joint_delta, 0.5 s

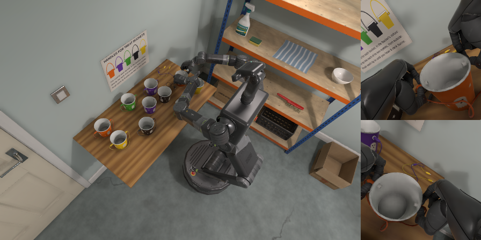R joints 62 52 -66 87 60 -52 35, 583 -279 874, -1 16 -99, 100 6 0, 0, tips 16 36 106, 18 55 110, 7 45 63, -10 43 56, -22 42 51. L joints 67 -9 -88 66 6 -75 95, 574 -156 873, 38 -9 -92, -92 -12 -37, 0, tips 16 -36 106, 19 -56 108, 6 -45 63, -10 -43 56, -22 -42 51. Torso joints 301. Base. Camera -65 790 2143, 27 -45 -85, -80 -60 7

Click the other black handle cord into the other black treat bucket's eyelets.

R500499499501499500501513t501491501i499511498m500498507r500498506l501498505 L500499499499500500500512t501508501i498491499m500502507r500501504l501502505 B500500500
